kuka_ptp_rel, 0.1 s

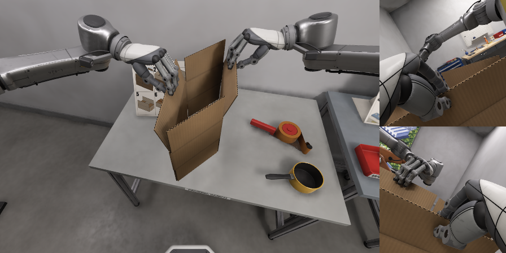R joints 75 68 -90 90 1 45 85, 632 -125 1255, -4 58 -81, 19 80 56, 0, tips 17 42 133, 25 55 135, 6 56 136, -11 58 132. L joints 67 58 -73 93 -21 62 96, 516 66 1254, -30 -51 -81, 21 79 -58, 0, tips 18 -46 132, 24 -60 135, 7 -58 135, -11 -57 130. Torso joints 897. Base. Head 0 52. Camera 128 10 1589, 62 -1 -79, 0 -100 1

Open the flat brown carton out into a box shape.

R: PTP_REL {A1 -0.03, A2 0.10, A3 0.03, A4 0.09, A5 0.00, A6 0.01, A7 -0.03}
L: PTP_REL {A1 0.03, A2 0.00, A3 0.00, A4 0.10, A5 -0.04, A6 -0.11, A7 0.07}
SET_base({forward 11.3, left -17.6, turn_left -2.42})
